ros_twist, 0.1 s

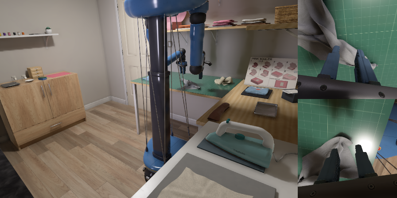R 396 -117 934, 9 0 -100, -95 -31 -8, 32. L 456 117 943, 10 0 -99, 26 96 3, 32. Base. Camera -1204 -838 1380, 70 62 -36, 64 -76 -6

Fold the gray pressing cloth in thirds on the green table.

right_twist: {linear: {x: 0.005, y: 0.006, z: -0.044}, angular: {x: 0.04, y: -0.03, z: -0.42}}
right_gripper: {position: 0.032}
left_twist: {linear: {x: -0.051, y: -0.040, z: -0.035}, angular: {x: 0.05, y: 0.08, z: -0.68}}
left_gripper: {position: 0.032}
cmd_vel: {linear: {x: 0.000, y: 0.000}, angular: {z: 0.00}}
